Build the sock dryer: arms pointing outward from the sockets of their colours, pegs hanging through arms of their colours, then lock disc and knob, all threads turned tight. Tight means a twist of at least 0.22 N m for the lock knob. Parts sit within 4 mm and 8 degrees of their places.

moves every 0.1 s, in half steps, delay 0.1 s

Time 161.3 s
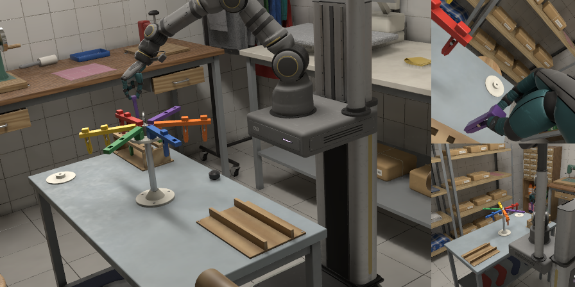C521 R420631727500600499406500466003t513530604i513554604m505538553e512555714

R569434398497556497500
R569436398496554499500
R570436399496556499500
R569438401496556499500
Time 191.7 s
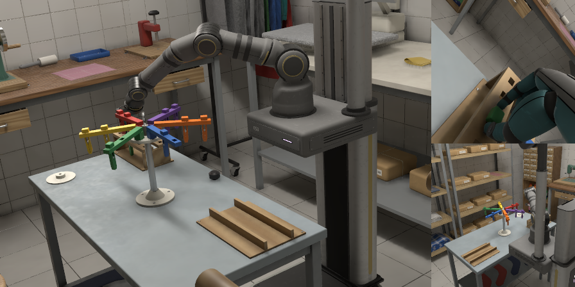C521 R405673748500600500444500583010t512524604i512557605m505536562e486587705

Rt500499500i501494500
Rt500499500
Rt501506498i501495498
Rt501512497i501492497m500500498
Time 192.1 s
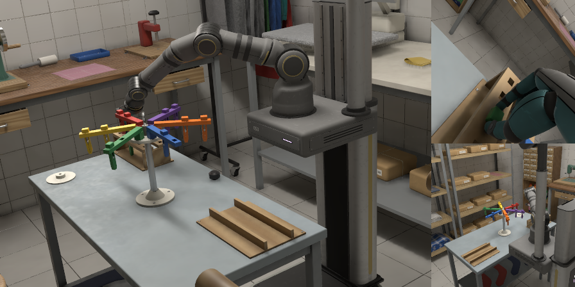C521 R405673748500600500444500583009t512523605i513554606m505536562e486587705

Rt501515496i501490497m500500497
hold
R500484500t501512497m500500497
R500458500i502489497
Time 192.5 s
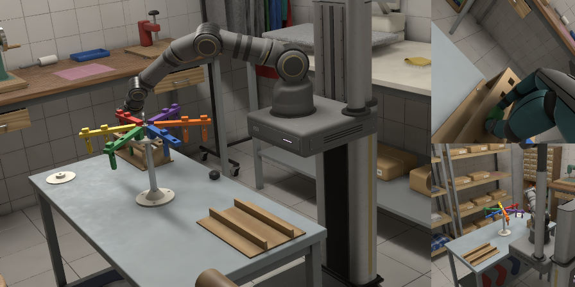C521 R405673748500600500444500583006t512526604i513554606m505537560e486587705

R500422500m500500497
R500390500
R501370496500496500500
R501360487500492500500i501488496m500500498
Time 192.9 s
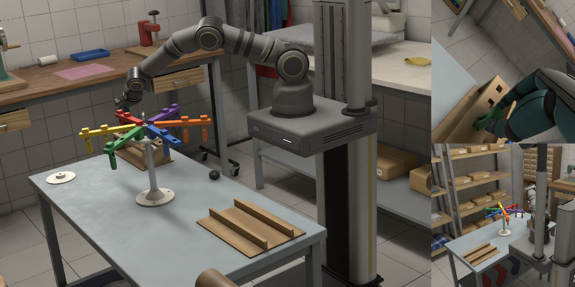C521 R405662748500600500444500583006t512527605i513554606m505537557e489580705

R505364467500480500500
R509376441498466499500
R513390416498452499500m500501498
R515402398498442499500
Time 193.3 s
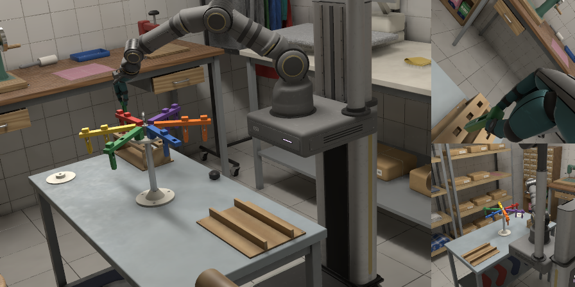C521 R406638744500600500436500577006t512526605i513554606m505537555e497568705

R515410388500436497500
R515414386500434497500
R516420381500432497500
R516426378497432497500
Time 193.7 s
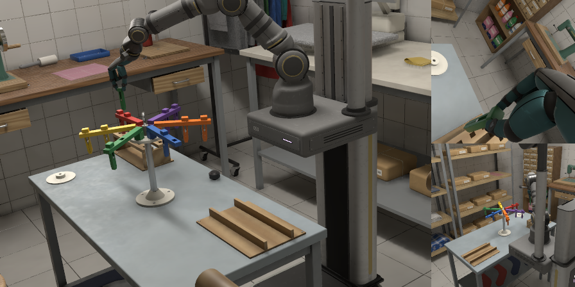C521 R409622725501600500412501548007t512526605i513554606m505538553e508557705

R519436373497430497500
R517444369497430497500
R518456364500430497500
R518466361500430497500
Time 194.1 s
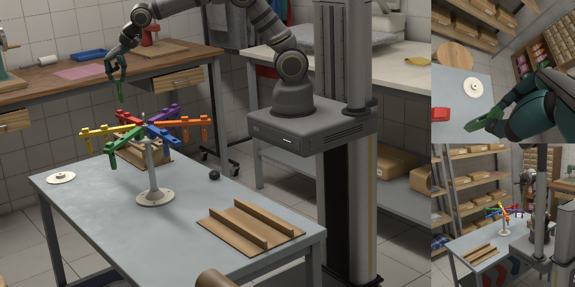C521 R412610703502600500400502508007t512526605i513554606m505538553e515552705

R519474360500430497500
R519484360498430499500e482510500
R521492358498432499500
R519498360498432499500
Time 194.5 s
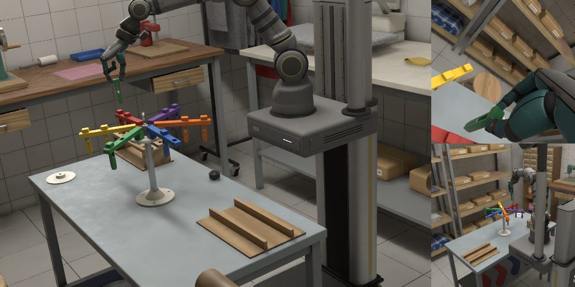C521 R415604678503600502406503466007t512526605i513554606m505538553e514553704

R519498357500434497500
R519500357500432497500
R519510360501436498500
R520526368500438500500
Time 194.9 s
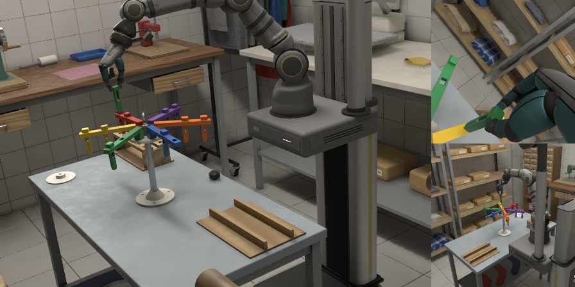C521 R419604653503600503428505431007t512526605i513554606m505538553e507558701

R516542391500450500500
R511554427498466499500
R506550463498482499500
hold
